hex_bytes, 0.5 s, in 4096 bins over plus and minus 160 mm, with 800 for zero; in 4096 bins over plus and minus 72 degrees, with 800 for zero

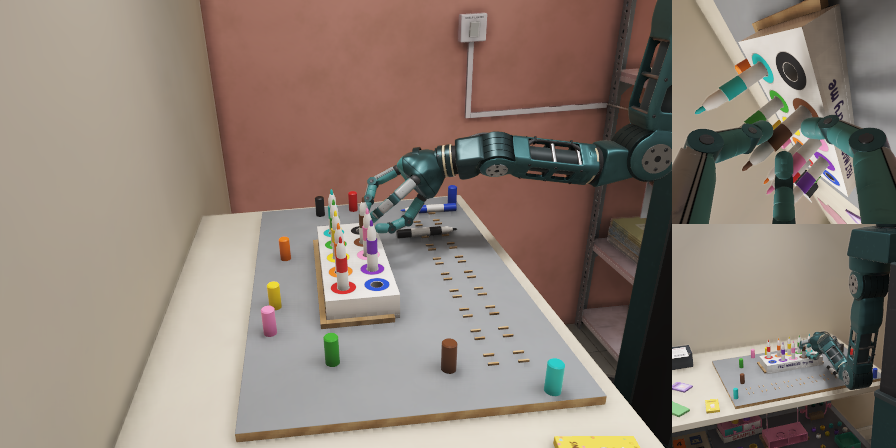R 47 393 897, -78 56 -29, 56 40 -73, 31, tips 0 -21 152, 23 13 152, -20 12 154. Camera 498, -2 41 91, 100 6 0

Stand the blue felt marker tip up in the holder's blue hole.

96A79B6097B092184CC7A8008008007DC7E480080F7F97FB
